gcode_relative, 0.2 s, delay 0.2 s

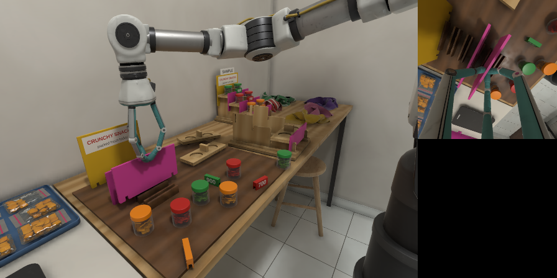R 546 127 123, 1 0 -100, -100 0 -1, 1, tips 0 -11 198, 2 3 198, -6 3 198. Base. Camera 73 414 370, 62 -70 -36, -76 -65 -6

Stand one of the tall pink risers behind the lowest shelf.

G91 G1 X-12.5 Y-44.1 Z11.2 A-0.3 B0.0 C0.5 S8.2
